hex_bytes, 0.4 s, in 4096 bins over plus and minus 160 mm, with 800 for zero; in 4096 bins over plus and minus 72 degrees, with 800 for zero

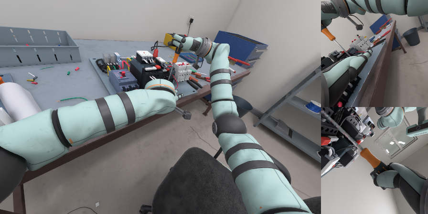R 55 87 491, -84 -6 53, -52 -16 -84, 0, tips 31 65 77, 15 33 53, 5 34 54. L 116 309 357, 25 94 23, -21 28 -94, 25, tips 47 -87 63, 22 -121 81, 3 -129 86. Base. Head -28 15. Camera 316, 16 65 74, 97 -24 0

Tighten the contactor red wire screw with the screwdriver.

8047FC802800800800FFF800800800800800800800800800800800800800800800B06800800800800800800800800800800800800800800
